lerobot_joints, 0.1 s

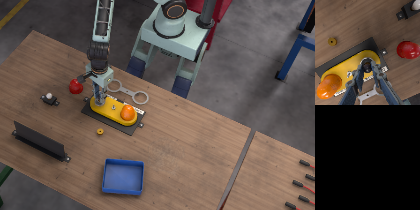R joints 55 41 59 104 -41 60 -145, 501 -99 78, 0 0 -100, -26 -97 0, 22. Torso joints 320. Camera 1472 436 1646, -55 -16 -82, -42 90 10
{"j1.pos": 54.7, "j2.pos": 41.2, "j3.pos": 58.8, "j4.pos": 103.6, "j5.pos": -40.6, "j6.pos": 59.6, "j7.pos": -145.0, "grip.pos": 16, "t1.pos": 319.9}

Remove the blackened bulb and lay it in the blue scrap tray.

{"j1.pos": 55.9, "j2.pos": 42.1, "j3.pos": 61.1, "j4.pos": 103.1, "j5.pos": -41.9, "j6.pos": 61.2, "j7.pos": -152.1, "grip.pos": 14, "t1.pos": 320.1}
